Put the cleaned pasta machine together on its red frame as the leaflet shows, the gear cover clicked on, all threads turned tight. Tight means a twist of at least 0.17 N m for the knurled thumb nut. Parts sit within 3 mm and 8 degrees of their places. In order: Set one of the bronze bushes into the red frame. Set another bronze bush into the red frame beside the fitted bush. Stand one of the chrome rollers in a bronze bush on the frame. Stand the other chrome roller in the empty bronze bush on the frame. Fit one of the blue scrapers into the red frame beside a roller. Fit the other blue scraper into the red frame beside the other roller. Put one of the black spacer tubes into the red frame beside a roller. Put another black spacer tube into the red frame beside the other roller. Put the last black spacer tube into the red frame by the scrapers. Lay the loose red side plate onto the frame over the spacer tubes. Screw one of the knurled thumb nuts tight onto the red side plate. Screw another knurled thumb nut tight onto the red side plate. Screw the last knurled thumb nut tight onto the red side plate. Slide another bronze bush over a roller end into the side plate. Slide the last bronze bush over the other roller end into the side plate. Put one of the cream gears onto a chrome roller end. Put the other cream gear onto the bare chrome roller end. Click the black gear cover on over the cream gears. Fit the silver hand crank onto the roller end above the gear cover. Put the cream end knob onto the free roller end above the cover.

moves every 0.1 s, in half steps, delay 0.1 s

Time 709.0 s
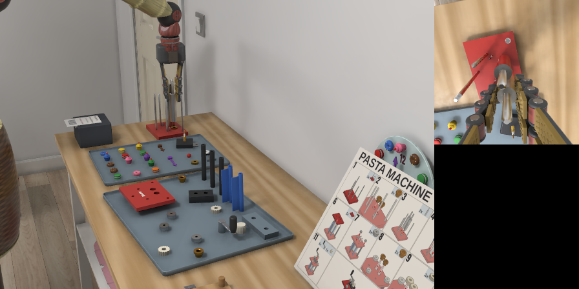C522 R460656744500600499597500526023e393542675

hold
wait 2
R501494494
R502494492
hold
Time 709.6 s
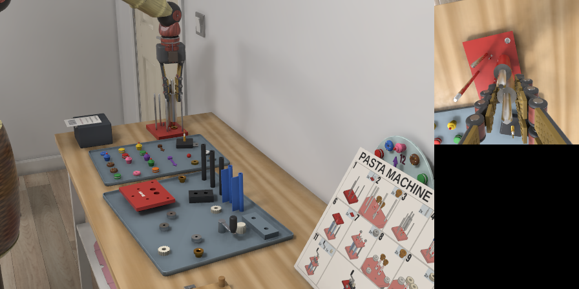C522 R461655744500600499597500526023e393542674

R499496496
hold
hold
R499498498
R497502495
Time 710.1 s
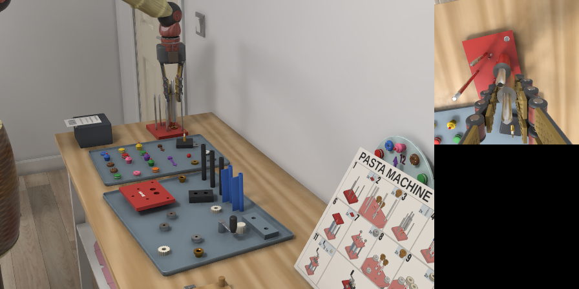C522 R461656744500600499597500526023e393542674

R497504495
R499504496
R499504498
R499506498
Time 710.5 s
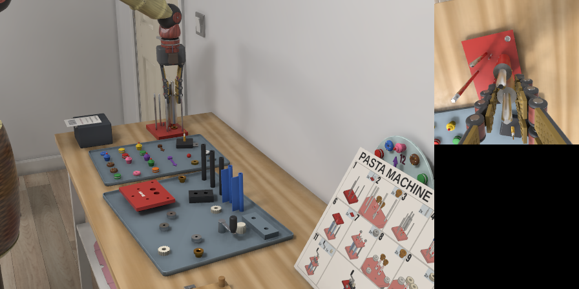C522 R461658744500600499597500526023e394543675

R499506496
R499504496
R499504496
R499504498
